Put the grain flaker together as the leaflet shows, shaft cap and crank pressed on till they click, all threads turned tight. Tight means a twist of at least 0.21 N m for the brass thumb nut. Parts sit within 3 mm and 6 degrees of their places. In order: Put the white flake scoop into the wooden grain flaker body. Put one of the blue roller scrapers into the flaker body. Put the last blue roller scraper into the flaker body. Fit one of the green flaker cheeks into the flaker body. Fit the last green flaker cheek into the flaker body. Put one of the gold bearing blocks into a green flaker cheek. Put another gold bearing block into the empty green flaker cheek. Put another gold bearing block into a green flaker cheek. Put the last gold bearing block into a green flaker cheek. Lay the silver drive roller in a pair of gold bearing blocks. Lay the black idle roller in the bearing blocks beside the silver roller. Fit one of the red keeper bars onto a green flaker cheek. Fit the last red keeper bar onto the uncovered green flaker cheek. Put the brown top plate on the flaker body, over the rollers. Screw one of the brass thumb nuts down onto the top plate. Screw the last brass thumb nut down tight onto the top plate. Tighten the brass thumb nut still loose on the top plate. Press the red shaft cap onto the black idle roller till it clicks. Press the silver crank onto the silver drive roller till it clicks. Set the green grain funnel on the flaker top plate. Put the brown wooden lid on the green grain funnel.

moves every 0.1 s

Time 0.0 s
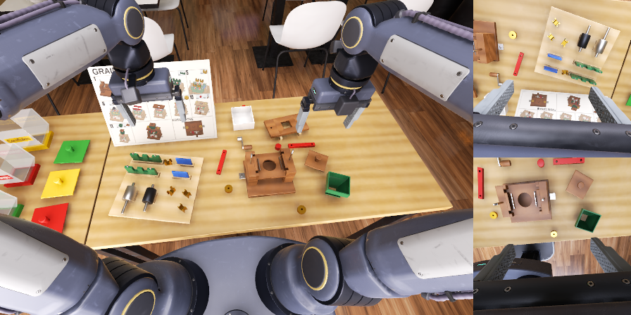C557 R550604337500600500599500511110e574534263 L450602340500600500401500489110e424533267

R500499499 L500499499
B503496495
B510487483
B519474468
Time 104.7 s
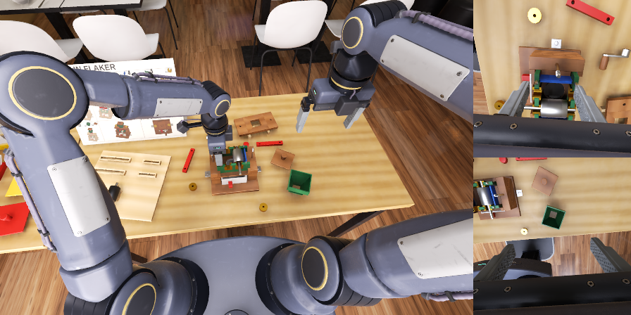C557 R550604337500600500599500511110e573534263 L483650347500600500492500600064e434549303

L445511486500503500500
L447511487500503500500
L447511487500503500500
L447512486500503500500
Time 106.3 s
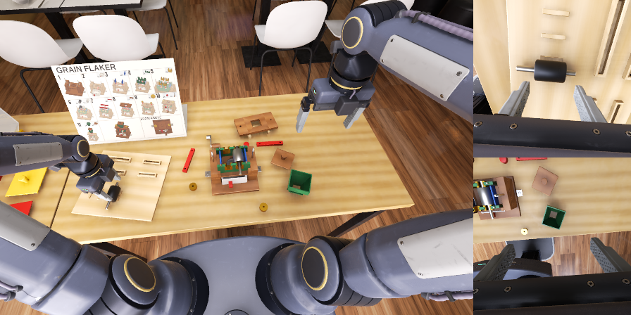C557 R550604337500600500599500511110e574534264 L394670326500600499509501600064e396550277

L482503495
hold
hold
hold
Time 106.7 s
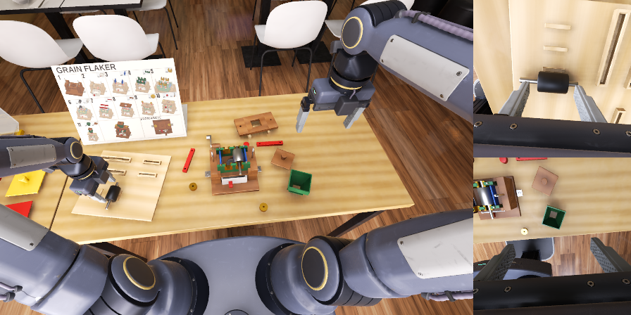C557 R550604337500600500599500511110e574534264 L390671325500600500510500600064e394551276

hold
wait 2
L502499499
hold
hold
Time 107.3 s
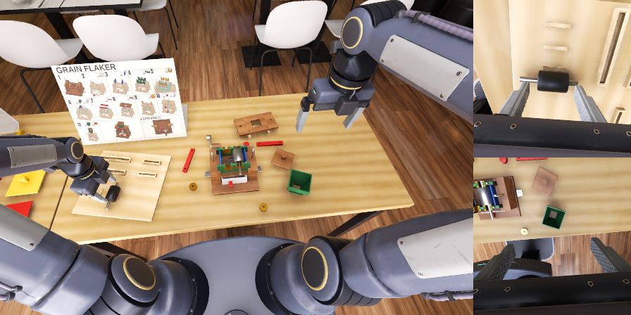C557 R550604337500600500599500511110e574534264 L390671325500600500510500600064e394551276

hold
L501505500
L501509501501500499500
L501510500
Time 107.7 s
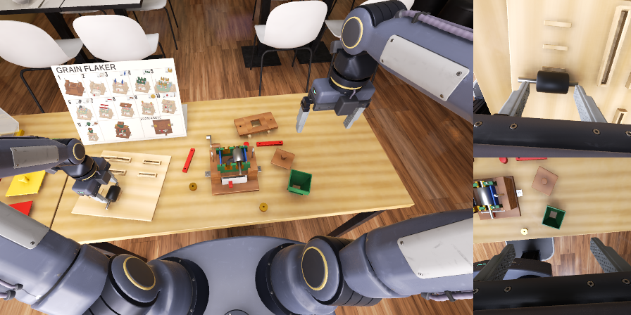C557 R550604337500600500599500511110e574534264 L390673325500600500510500600064e394552277

L500507499
L501504499
hold
hold
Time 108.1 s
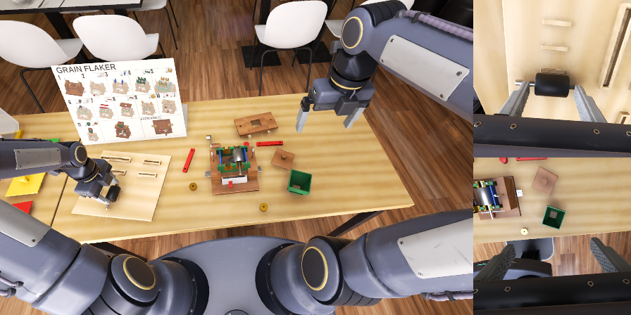C557 R550604337500600500599500511110e574534264 L391675325501600500510500600064e393553278

L500499499500500500460
L500499499500500500460
L500500499500500500460
hold
L500499499500500500460
L500499500500500501490
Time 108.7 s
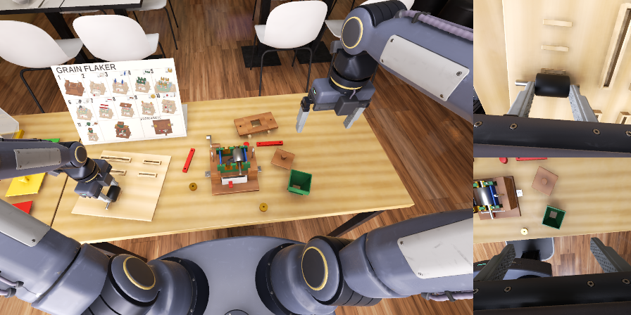C557 R550604337500600500599500511110e574534264 L390675325501600500510500600049e393553278

L500499500500500501490
L500499499500500500490
hold
hold
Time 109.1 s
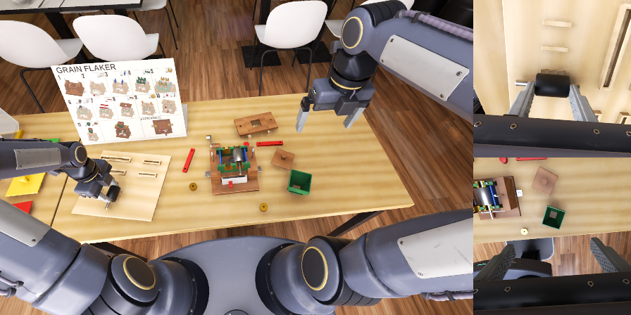C557 R550604337500600500599500511110e574534263 L390675325501600500510500600049e393553278

hold
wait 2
R498511506500493500460 L501494499
R494522514500485500460 L502488500
R493528518500482500460 L507473502
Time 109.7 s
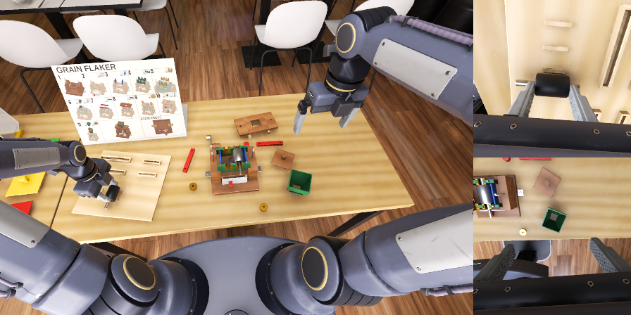C557 R549607339500600500598500517110e574534268 L390674325501600500510500600049e394552277

R493529518500481500460 L514461503500499500500
R493529517500481500460 L529459506500498500500
R493529518500481500460 L542469509500497500500
R492528519501481500462 L549478512500497500500
